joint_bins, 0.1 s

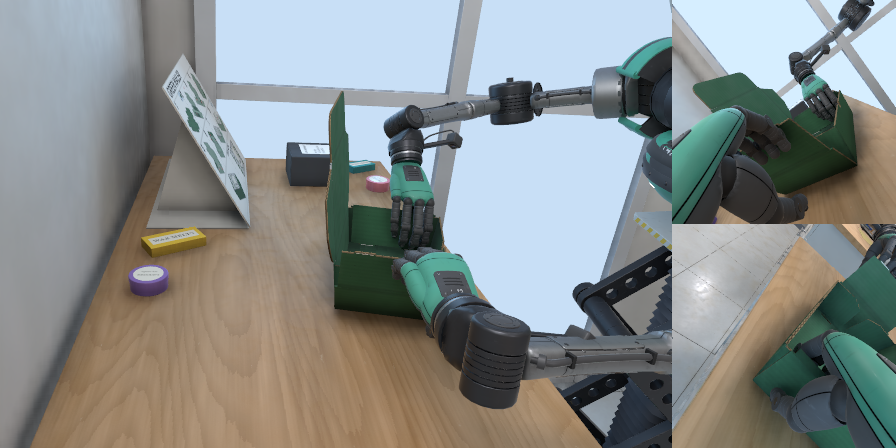R joints 78 33 -78 77 111 -67 -65, 520 -42 25, -1 7 -100, -16 98 7, 12, tips 19 46 121, 21 74 127, 3 71 126, -15 66 124, -28 60 109. L joints 51 37 -8 50 112 -101 -86, 550 304 94, 9 -65 -75, -10 74 -66, 48, tips 15 -16 124, 21 -78 125, 4 -79 125, -12 -78 122, -27 -81 109. Torso joints 243. Base. Camera 686 892 454, -2 -91 -41, -100 -2 8

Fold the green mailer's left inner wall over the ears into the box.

128 128 128 128 128 128 128 0 128 128 128 128 128 128 128 128 128 128 128 128 128 128 128 131 125 123 135 126 128 133 127 128 128 128 128 128 128 128 128 128 128 128 128 128 128 128 128 128 128 128
